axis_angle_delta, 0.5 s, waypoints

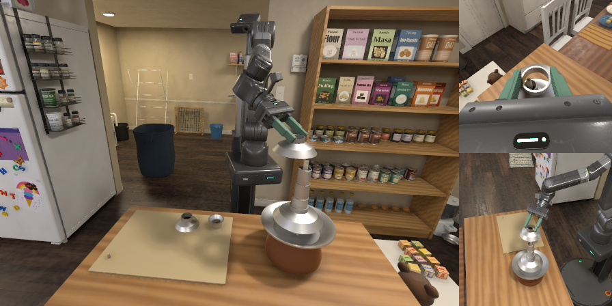R 604 -51 399, 73 46 -50, 53 -85 0, 47. Base. Camera 1148 -330 565, -92 16 -35, 16 99 3

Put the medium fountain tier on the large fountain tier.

position: 1.5 3.3 -4.8; rotation: 0.00 0.04 1.00 1.0; gripper: 3.8
base: 0.0 0.0 0.0
